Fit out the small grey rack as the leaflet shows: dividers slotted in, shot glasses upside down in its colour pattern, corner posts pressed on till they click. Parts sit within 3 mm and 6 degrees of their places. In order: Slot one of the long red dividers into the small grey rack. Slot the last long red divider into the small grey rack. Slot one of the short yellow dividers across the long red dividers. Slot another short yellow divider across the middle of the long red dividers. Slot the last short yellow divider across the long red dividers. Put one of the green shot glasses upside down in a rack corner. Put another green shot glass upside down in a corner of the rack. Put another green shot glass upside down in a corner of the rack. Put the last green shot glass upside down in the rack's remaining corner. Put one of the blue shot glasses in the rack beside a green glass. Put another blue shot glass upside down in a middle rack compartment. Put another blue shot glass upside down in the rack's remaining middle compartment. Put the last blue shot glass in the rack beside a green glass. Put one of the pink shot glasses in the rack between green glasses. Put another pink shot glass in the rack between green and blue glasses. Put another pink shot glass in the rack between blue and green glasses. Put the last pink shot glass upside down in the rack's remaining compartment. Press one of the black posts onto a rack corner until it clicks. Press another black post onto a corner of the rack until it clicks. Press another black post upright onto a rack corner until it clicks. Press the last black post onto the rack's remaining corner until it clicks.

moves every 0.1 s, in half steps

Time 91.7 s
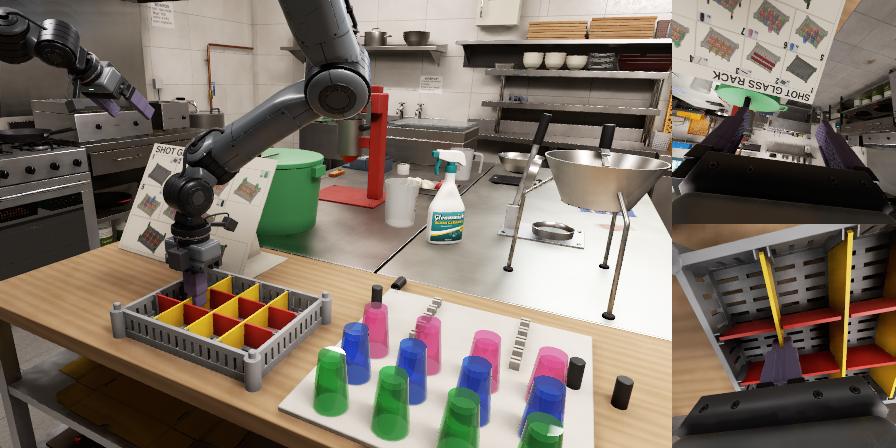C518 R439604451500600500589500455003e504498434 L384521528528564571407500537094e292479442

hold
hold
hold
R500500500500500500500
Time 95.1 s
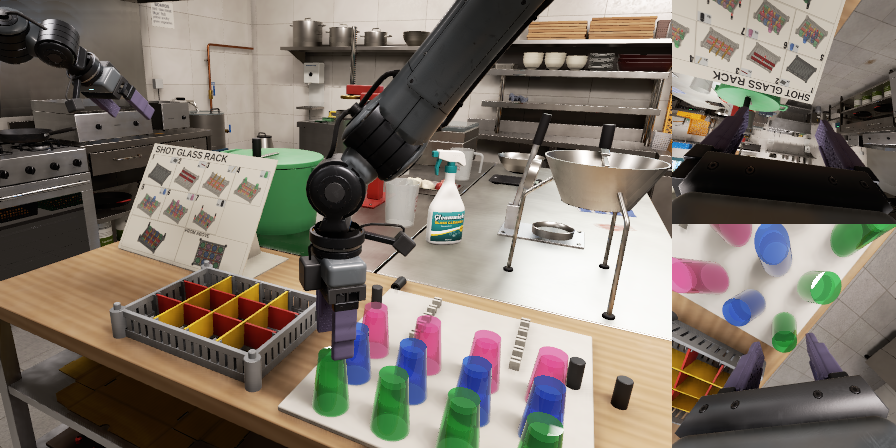C518 R506583390500600500532500405060e557458367 L384521528528564571407500537094e292479442

R495530497e497524519
R492540497e495530526
R497542501
R498534499
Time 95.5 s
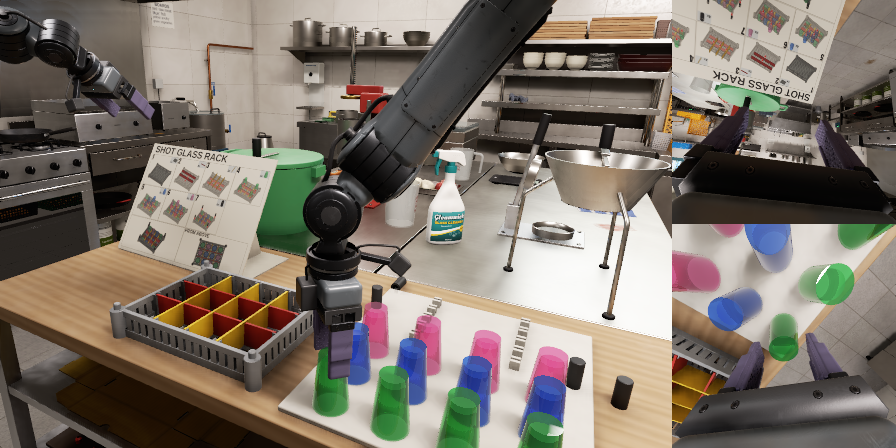C518 R505592390500600500532500405060e556464372 L384521528528564571407500537094e292479442

R500524500
R501512498
R500504500
hold
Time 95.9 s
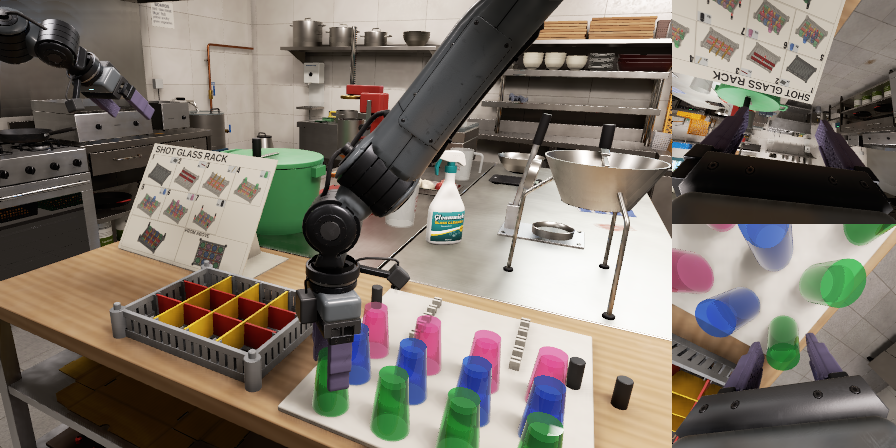C518 R505595390500600500532500405060e555466373 L384521528528564571407500537094e292479442

R502500501500500500468
hold
hold
hold
hold
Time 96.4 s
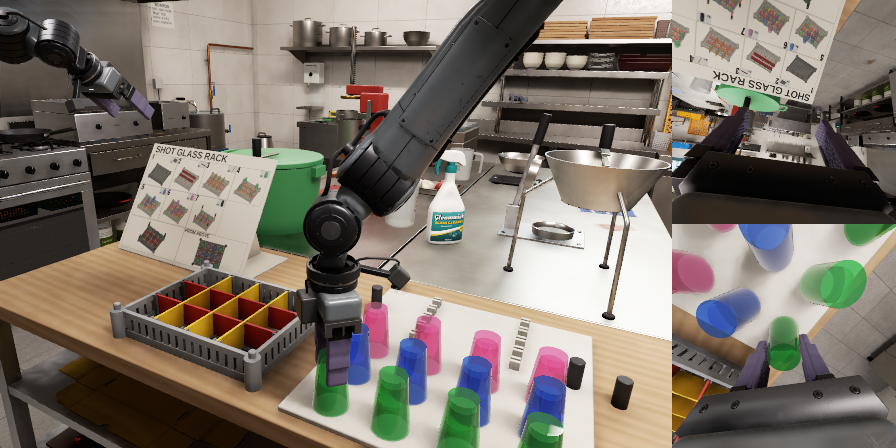C518 R505595390500600500532500405042e555466373 L384521528528564571407500537094e292479442

hold
R500496500
R500476500
R498450499
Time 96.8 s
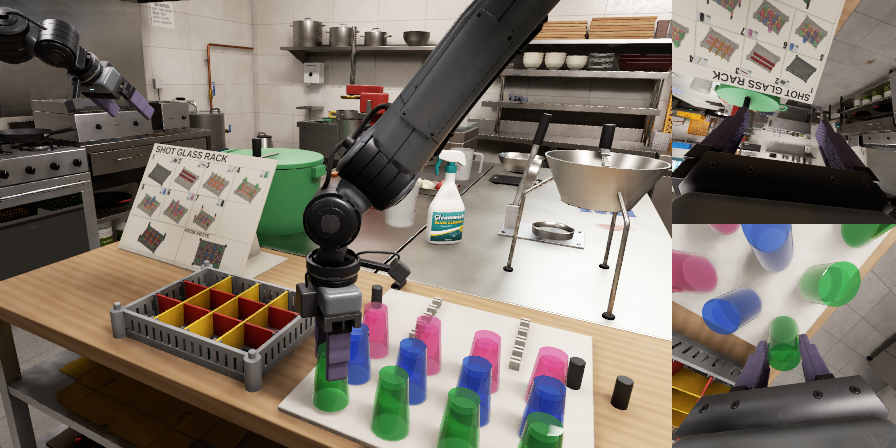C518 R505591390500600500532500405042e555465372 L384521528528564571407500537094e292479442

R493424503
R485410509
R460420524
R433444540
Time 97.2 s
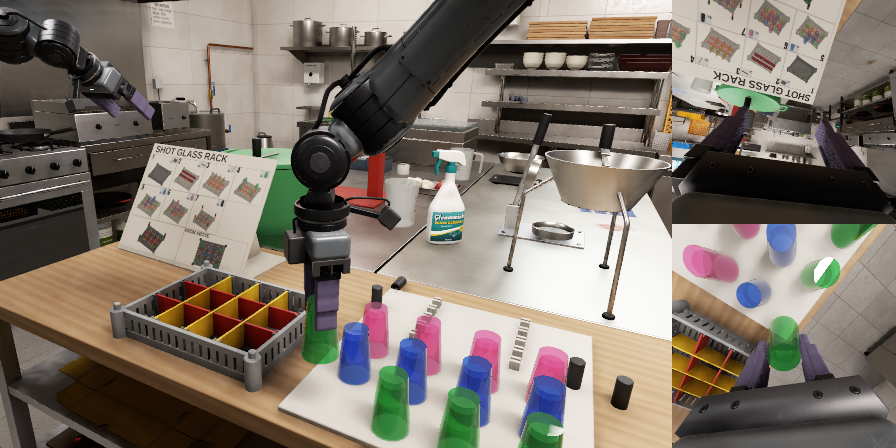C518 R499574393500600500531500405042e557456367 L385521528528564571407500537094e292479442

R415472552e494558570
R410490553e482582601
R409498555
R406500556
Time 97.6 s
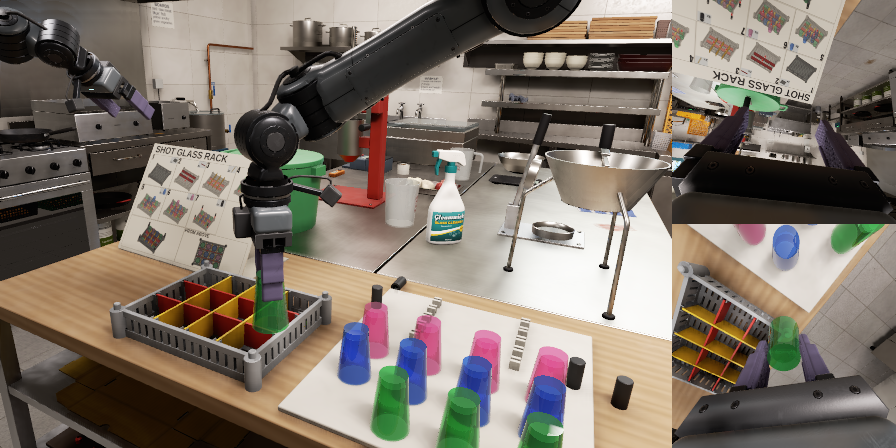C518 R480572405500600500532500405042e554471386 L384521528528564571407500537094e292479442

R407502554
R407502554e412586619
R407500554e401562636
R408500557e395530649
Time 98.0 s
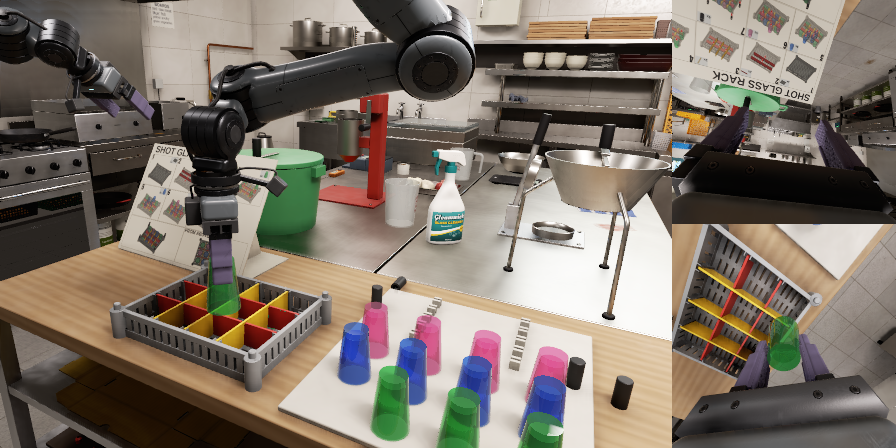C518 R459572417500600500532500405042e536489413 L384521528528564571407500537094e292479442

R408500557e392504647
R409500555e389484633
R408500552e389470618
R410498553e390458602
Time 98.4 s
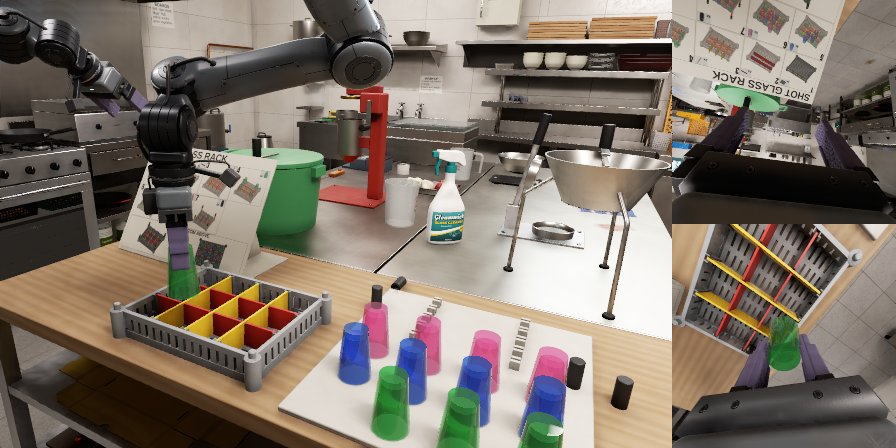C518 R439572429500600500532500405042e512487442 L384521528528564571407500537094e292479442

R415498549e396454582
R425498544e410458560
R445500533e434468538
R464500522e458482520
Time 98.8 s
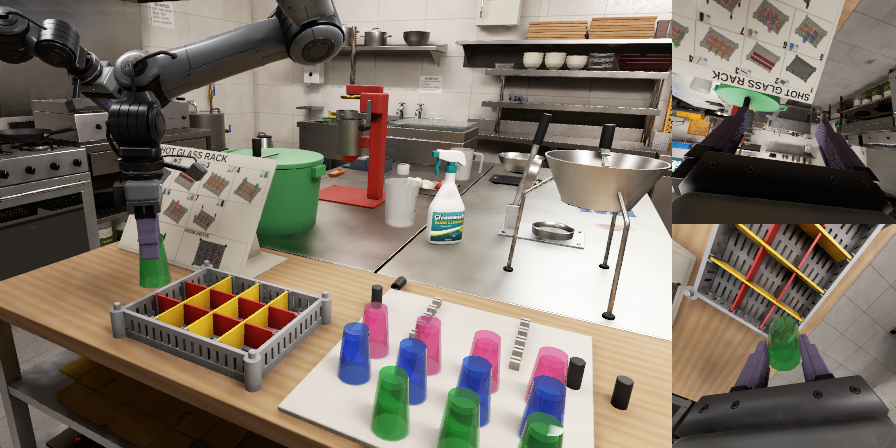C518 R425572438500600500532499405042e493478456 L384521528528564571407500537094e292479442

R483498511502500501500
R493498503
hold
hold
hold
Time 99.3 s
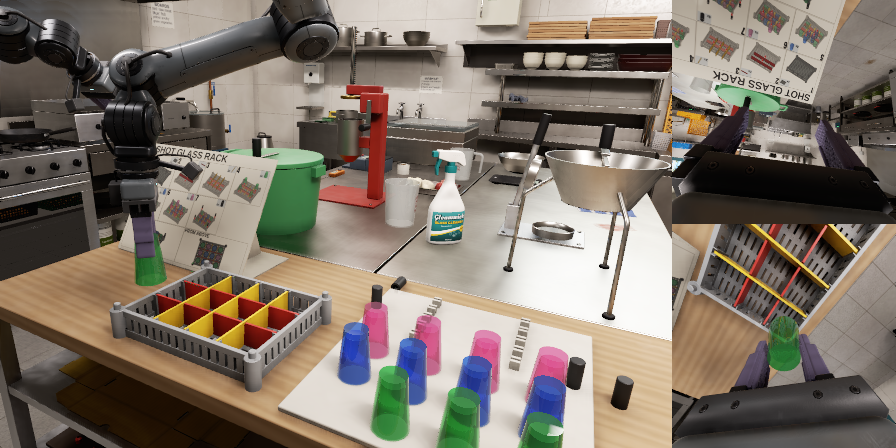C518 R423572439500600500532500405042e490477457 L384521528528564571407500537094e292479442

R501522498
R501546498
R500566500
R499576502500500500500
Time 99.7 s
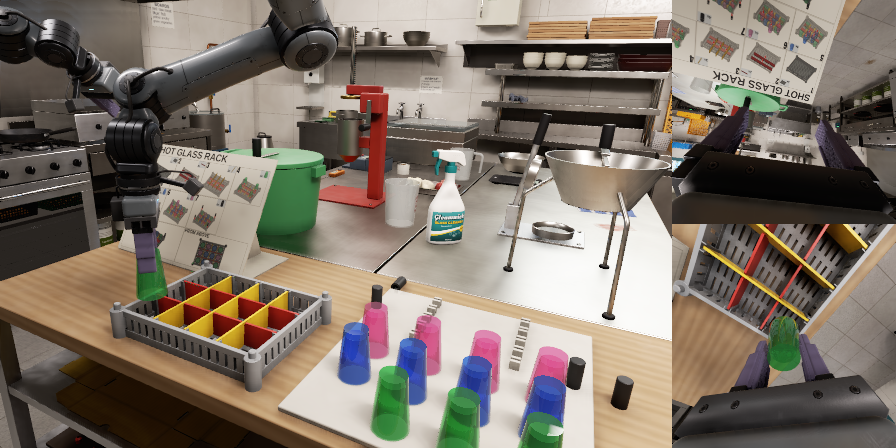C518 R423581439500600500532500405042e490482455 L384521528528564571407500537094e292479442

R500572500
R501558498
R500540500
R500526500500500500516
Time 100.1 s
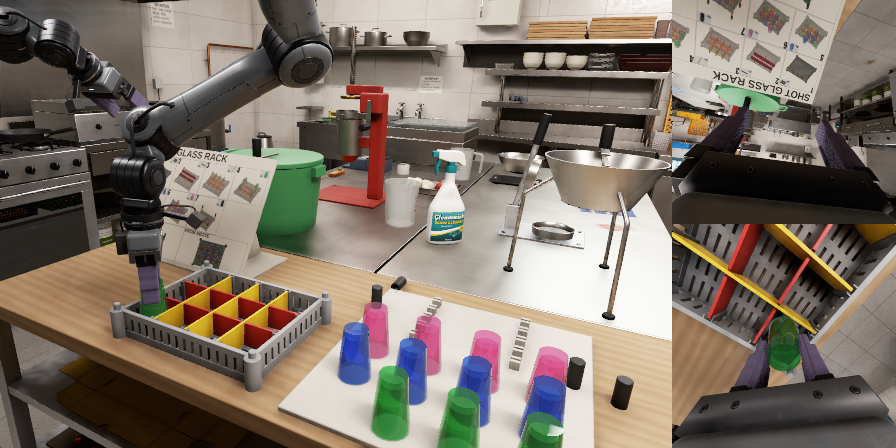C518 R424594439500600500532500405042e488488451 L384521528528564571407500537094e292479442

R500512500
hold
hold
hold
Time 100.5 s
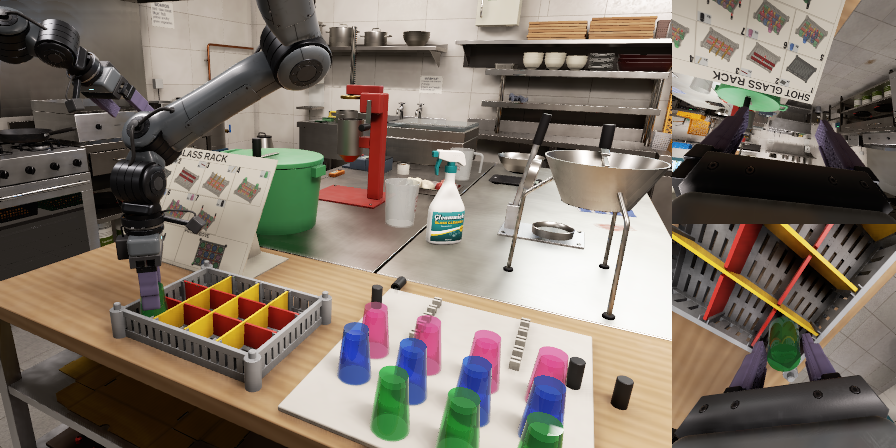C518 R424596439500600500532500405057e487488450 L384521528528564571407500537094e292479442

hold
R500496500
R501476498
R508454496
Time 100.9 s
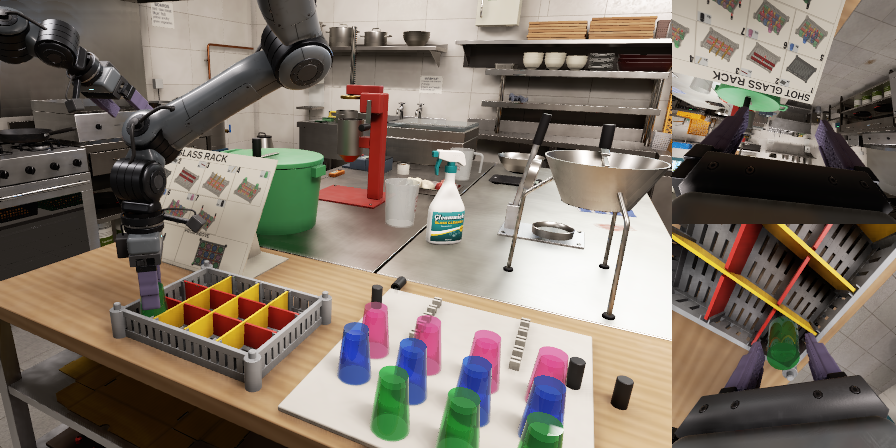C518 R424594438500600500532500405058e488488451 L384521528528564571407500537094e292479442

R533446483500500500503
R562450467
R583470454
R592490448
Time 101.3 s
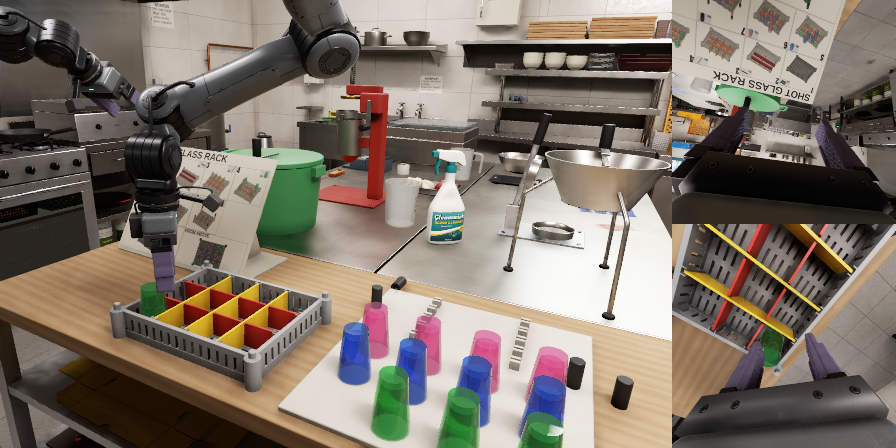C518 R435584432500600500532500405058e501483450 L384521528529564571407500537094e292479442

R594500444500500500503e602500450
R595500447e613506426
R596502446e619506403
R595502447e618498386
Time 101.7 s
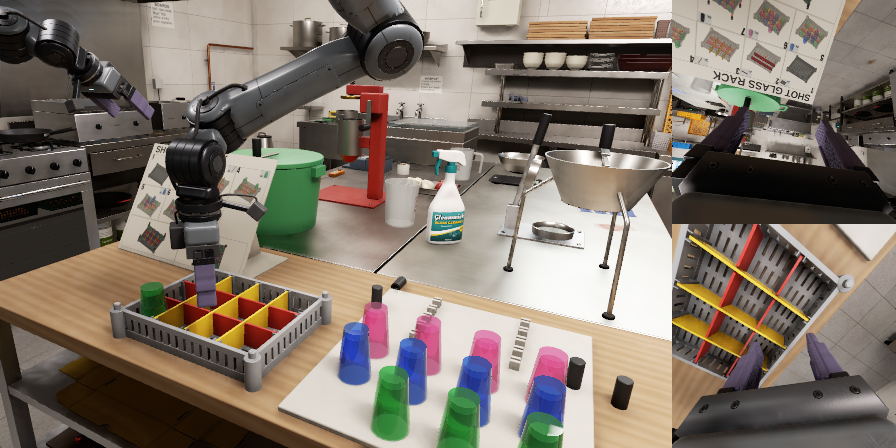C518 R456584420500600500532500405061e525484435 L384521528529564571407500537094e292479442

R593500446e613486371
R593500446e603472362
R595500447e590458356
R595500447500500500500e573446364
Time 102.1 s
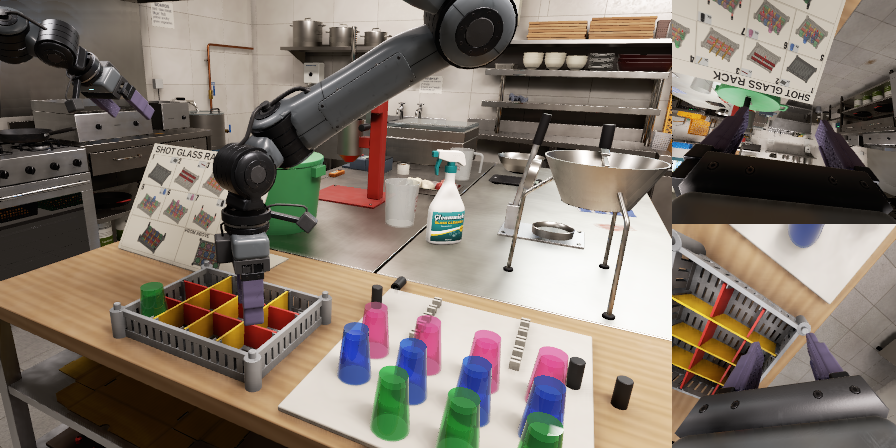C518 R476584409500600500532500405061e547478406 L384521528529564571407500537094e292479442

R596500446e557438370
R593500446e541436376
R593500449e528434389
R593500449
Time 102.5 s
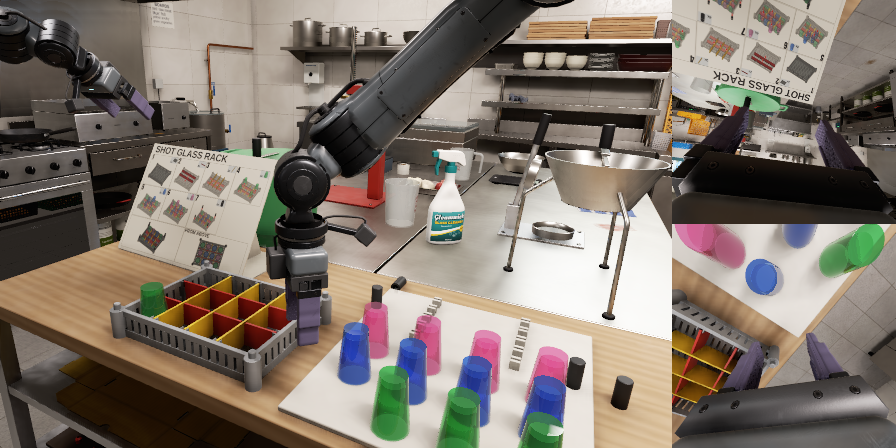C518 R497584396500600499531499405061e557464379 L384521528529564571407500537094e292479442

R593500449
R593500446
R588498450
R577498455
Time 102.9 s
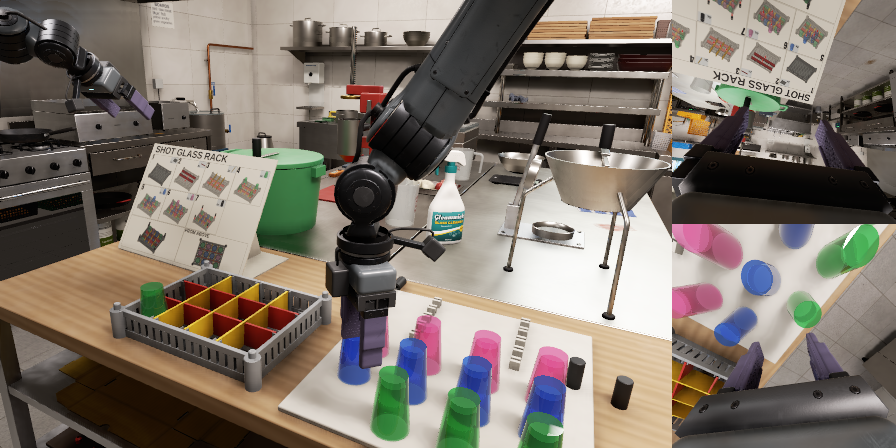C518 R517583385500600500532500405061e558451364 L384521528529564571407500537094e292479442

R557500468
R536502481
R518500490
hold
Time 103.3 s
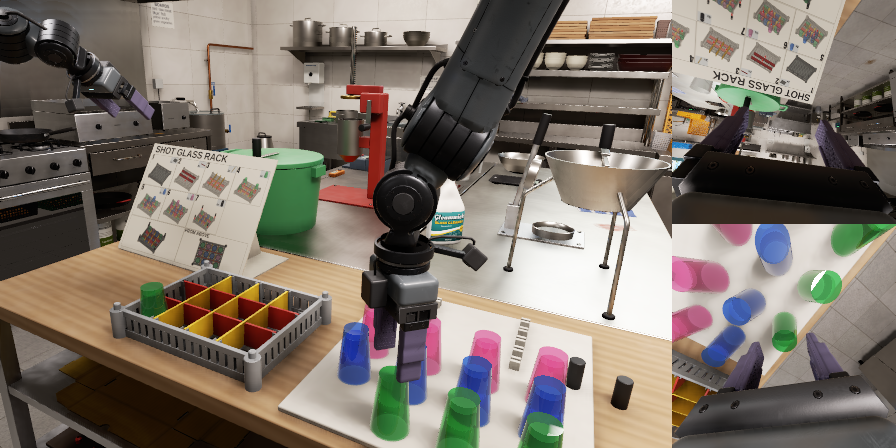C518 R526583380500600500532500405061e557446359 L384521528528564571407500537094e292479442

hold
hold
hold
hold
R497516501
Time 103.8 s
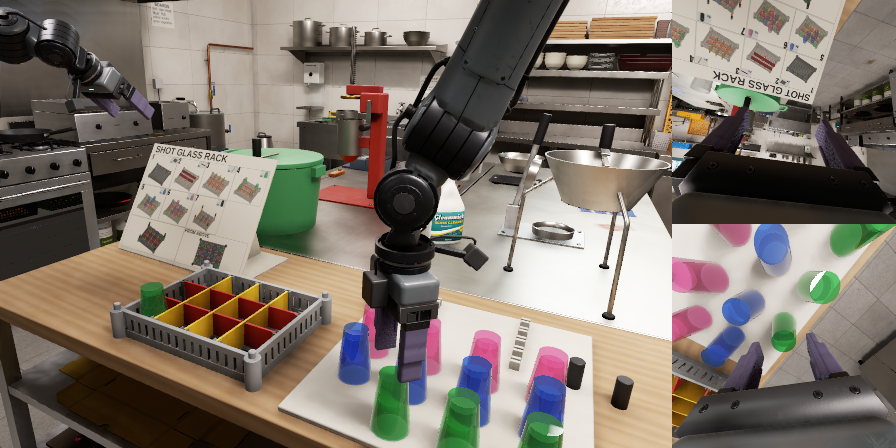C518 R526583380500600500532500405061e557446359 L384521528528564571407500537094e292479442

R494532501
R494540501
R497542498
R500536500
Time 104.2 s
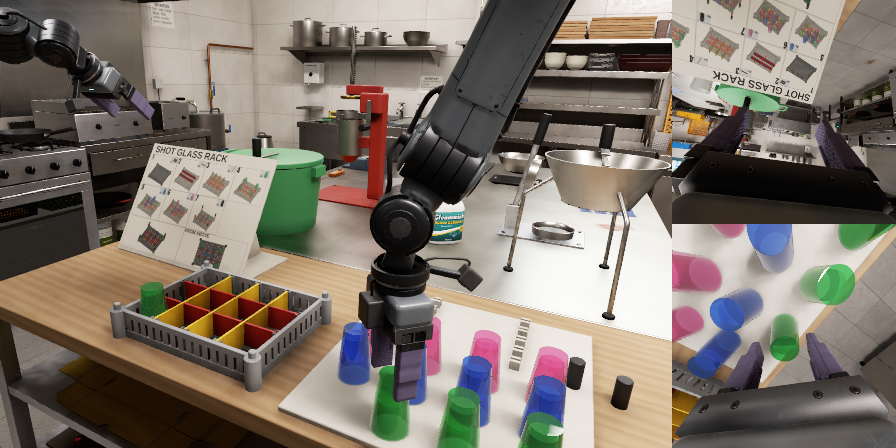C518 R525591380500600500532500405061e557453365 L384521528528564571407500537094e292479442

R500524500
R500512500
hold
hold
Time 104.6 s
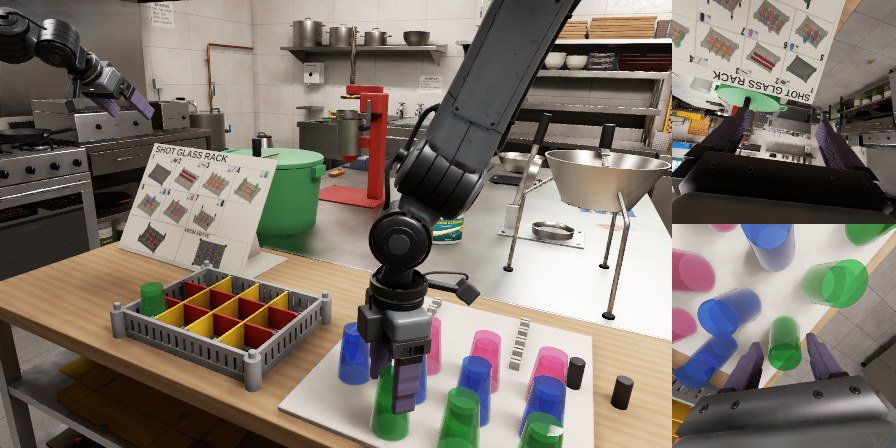C518 R525595380500600500532500405061e557456367 L384521528528564571407500537094e292479442

R500500500500500500467
hold
hold
hold
hold
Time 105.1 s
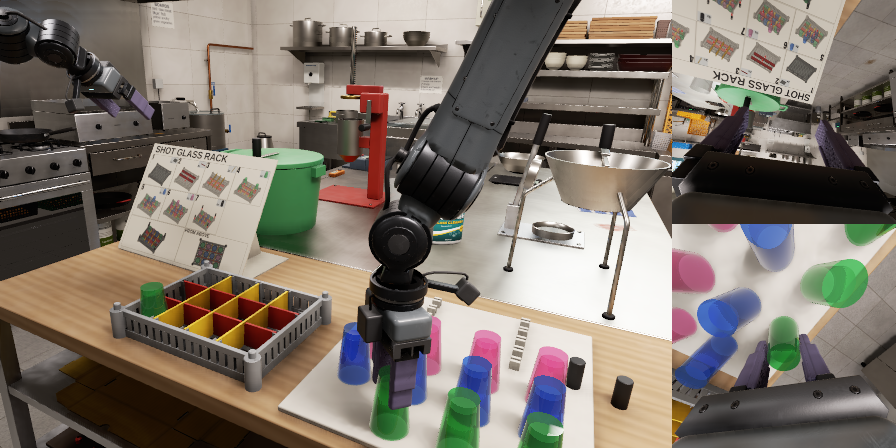C518 R525595380500600500532500405042e557456367 L384521528528564571407500537094e292479442

hold
R500496500
R500478500
R500454500
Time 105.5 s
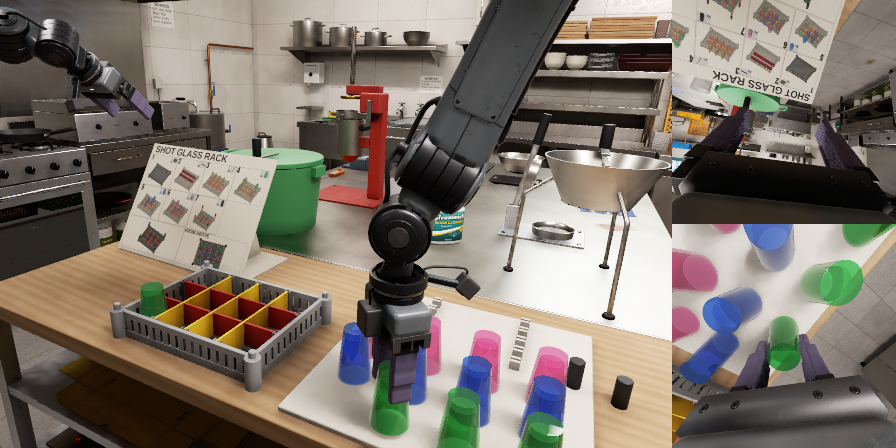C518 R525592380500600500532500405042e557455366 L384521528528564571407500537094e292479442

R498426503
R491410511
R471420529
R452442552
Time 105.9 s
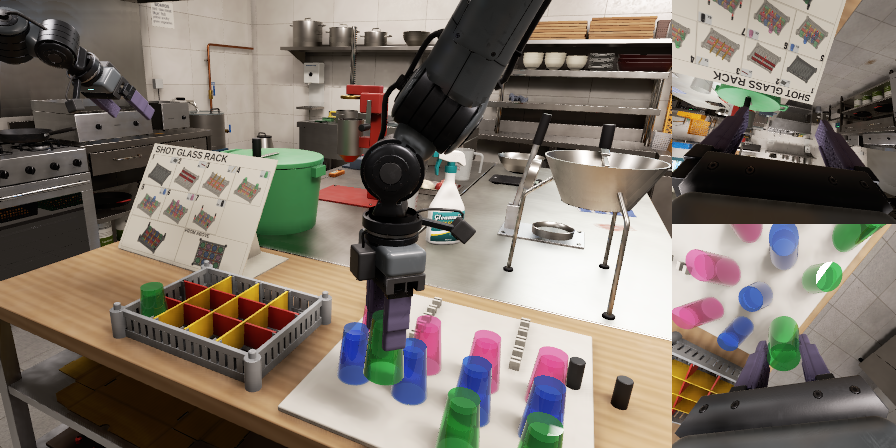C518 R521574384500600500532500405042e557442356 L384521528528564571407500537094e292479442

R436468568
R431488572
R427498574
R427500574
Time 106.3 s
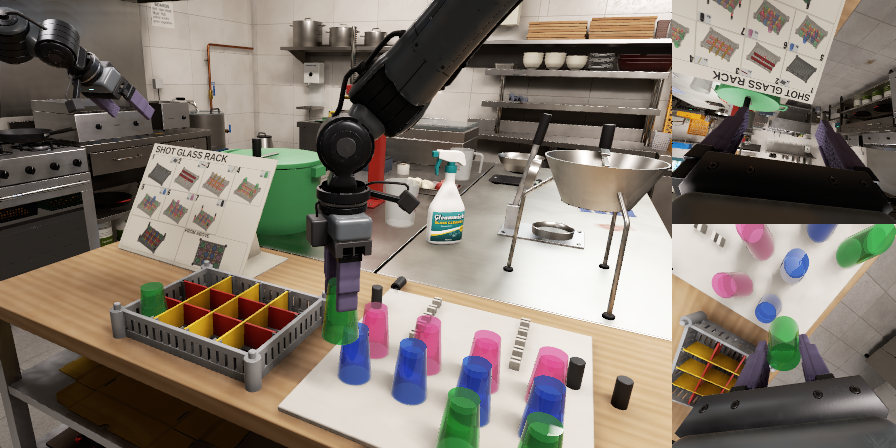C518 R506572400500600500532500405042e558451367 L384521528528564571407500537094e292479442

R427500574
R429500575e490566610
R429500575
R430500574
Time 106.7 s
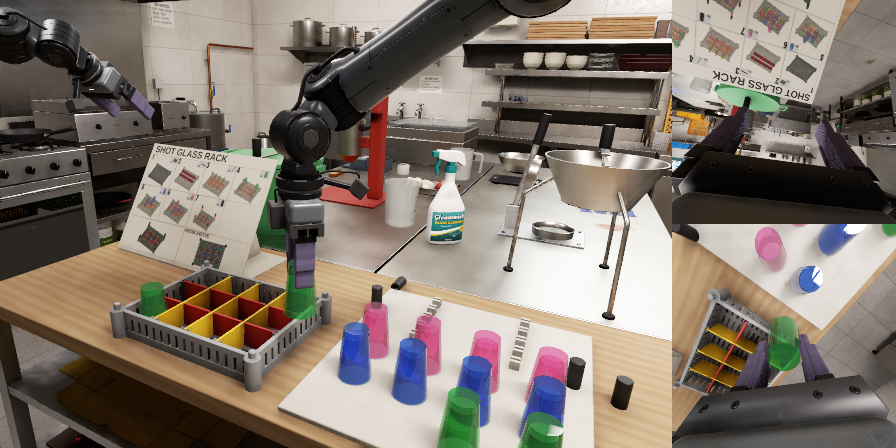C518 R490572417500600500532500405042e556466390 L384521528528564571407500537094e292479442

R428500573
R430500574
R428498573e441540605
R428498573e437532600
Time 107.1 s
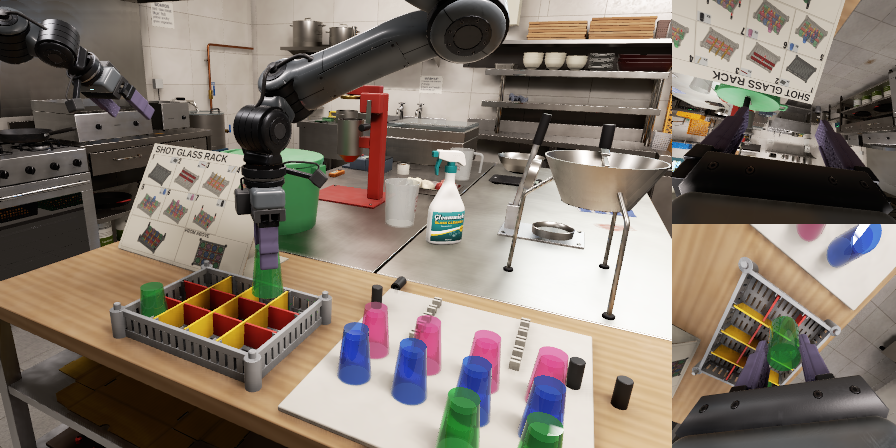C518 R475572433500600500532500405042e545477413 L384521528528564571407500537094e292479442

R429500575e433526590
R427500574e431518584
R427498574e429500590
R428498573e426482595
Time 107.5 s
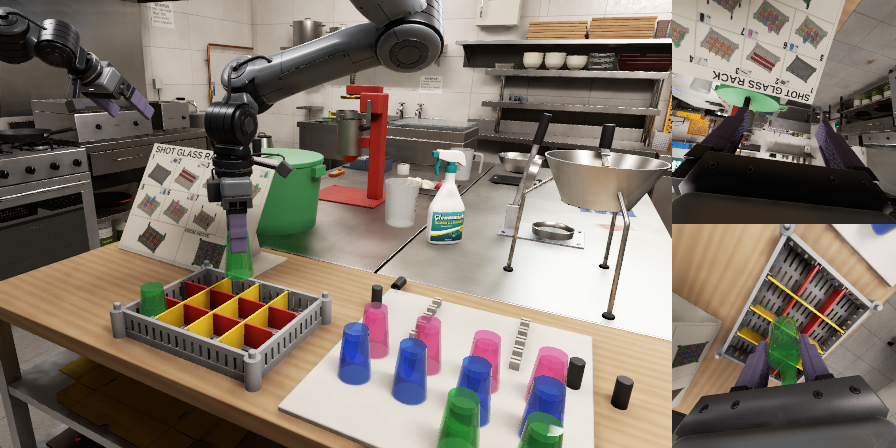C518 R459572449500600500532500405042e530480433 L384521528528564571407500537094e292479442

R430500574e425478585
R430500574e424488565
R434498567e430498548
R443498558e439500534
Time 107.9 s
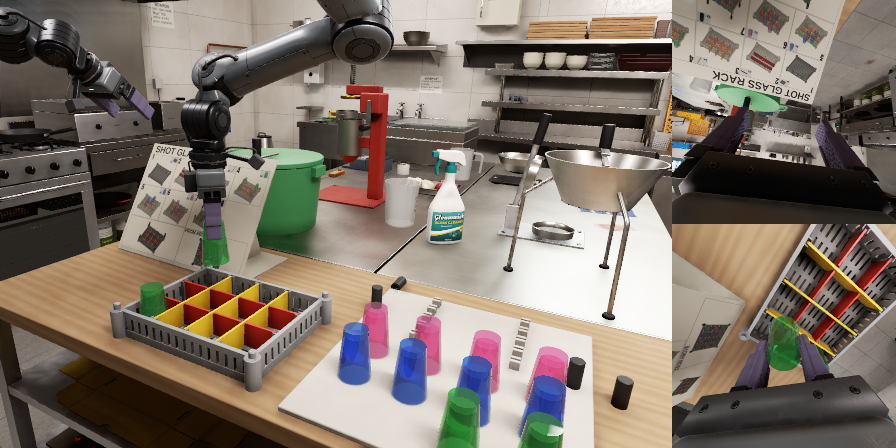C518 R444572465500600499532499405042e513478449 L384521528528564571407500537094e292479442

R459498545e454498522
R473498530e471498515
R487500513
hold
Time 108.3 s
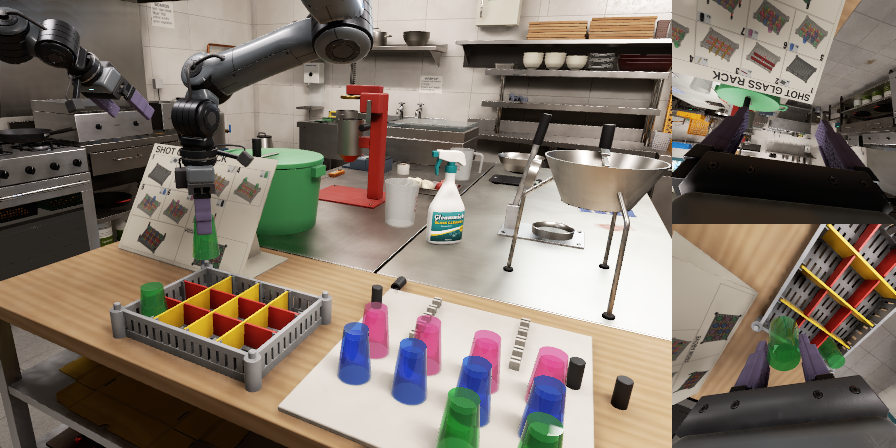C518 R439572470500600500532500405042e505478453 L384521528528564571407500537094e292479442

hold
hold
hold
R502520501
R502546501
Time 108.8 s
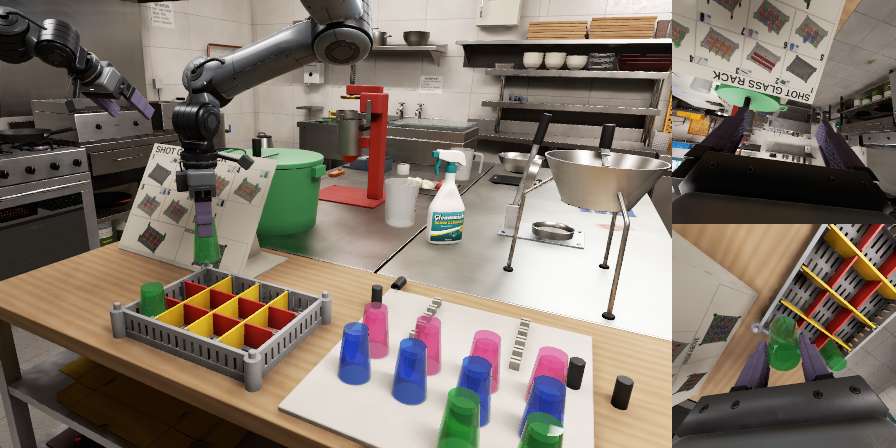C518 R440575470500600500532500405042e505478452 L384521528528564571407500537094e292479442

R500568500
R500576500
R500570500502500501500
R500558500
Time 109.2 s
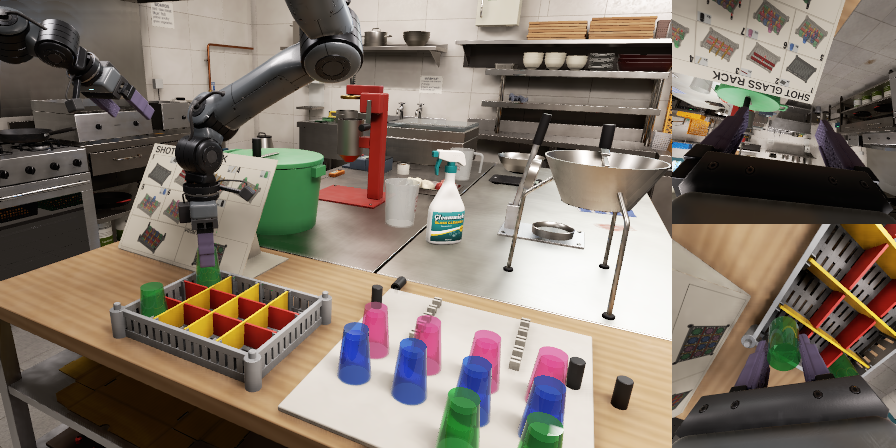C518 R439591470500600500532500405042e501485449 L384521528528564571407500537094e292479442

R500542500
R500526500500500500516
R500512500
hold
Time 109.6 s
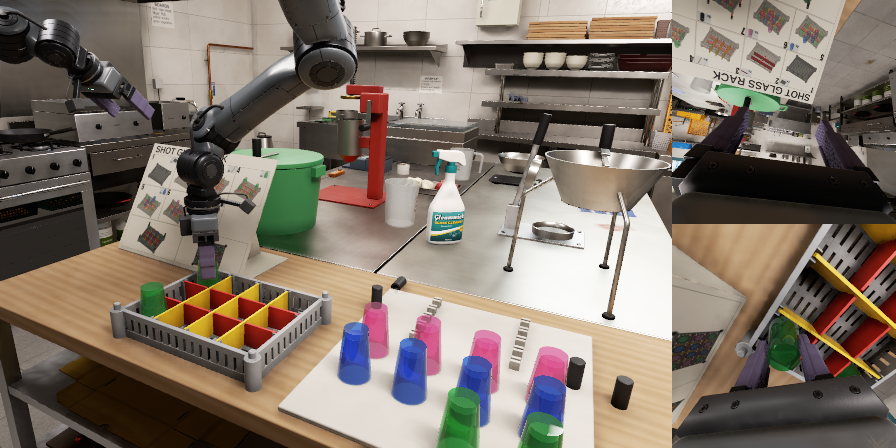C518 R439596470500600500532500405042e499488448 L384521528528564571407500537094e292479442

hold
hold
hold
R500496500
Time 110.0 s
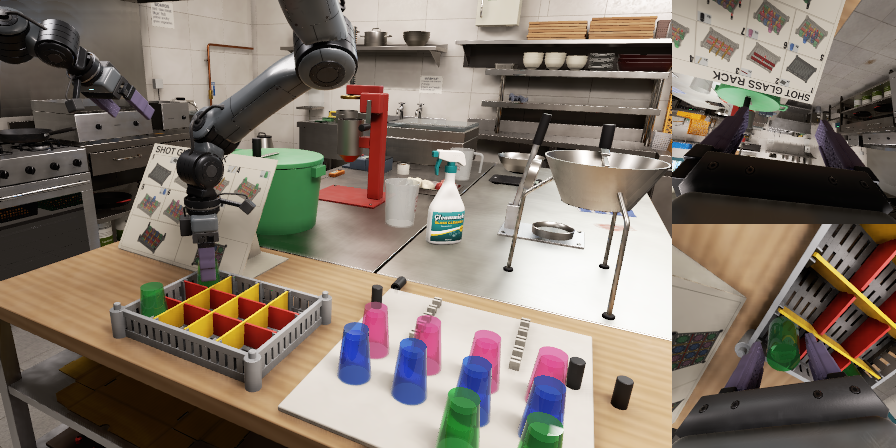C518 R439596470500600500532500405058e499488447 L384521528528564571407500537094e292479442

R500478500
R505458496e521478509
R526446479500500500503
R549448455
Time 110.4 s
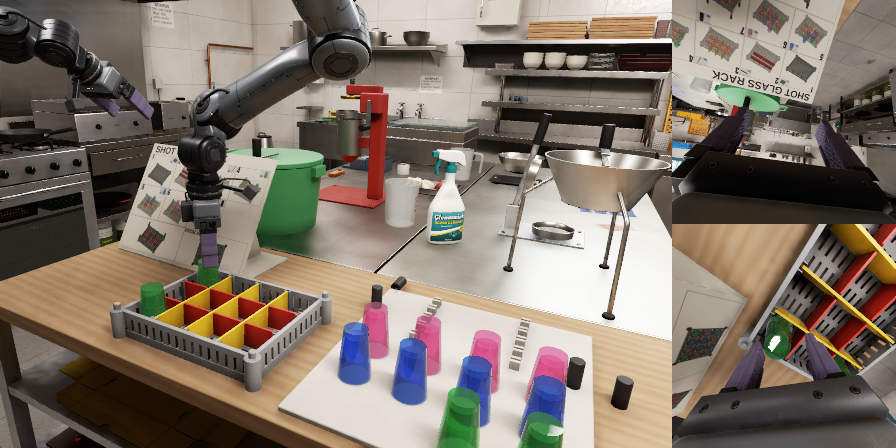C518 R443586467500600500532500405058e504484448 L384521528528564571407500537094e292479442

R567468439
R573490433
R575500430
R576502428e579484449
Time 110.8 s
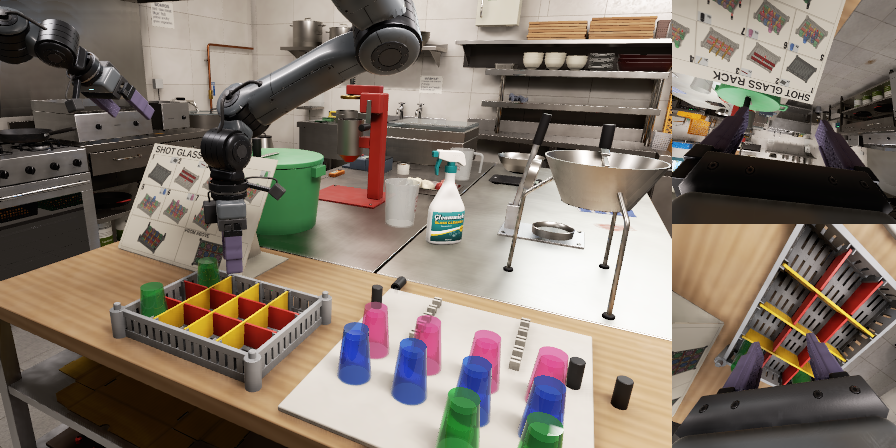C518 R459584452500600500532500405061e522481440 L384521528529564571407500537094e292479442

R576502428e577480445
R577500431e574478439
R575500430e573476433
R575502430e569472428
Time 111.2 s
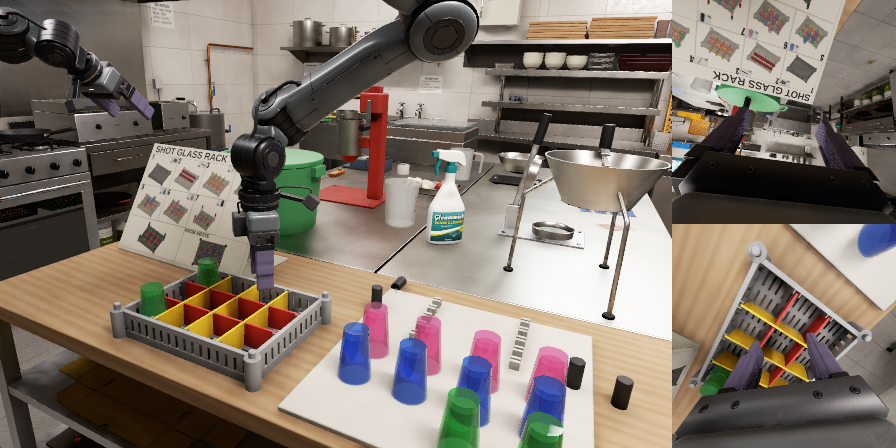C518 R475584436500600500532500405061e538477426 L384521528529564571407500537094e292479442

R575502430e565468423
R575500430e561464418
R575500430e556464408
R575500430e548468390
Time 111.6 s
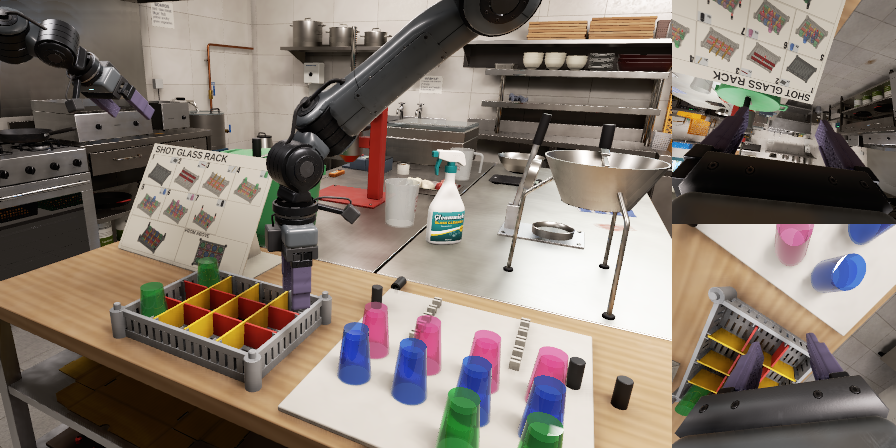C518 R492584421500600500532500405061e551469408 L384521528529564571407500537094e292479442

R576500428e541464383
R577502431e530462381
R577502431e521456392
R575500430
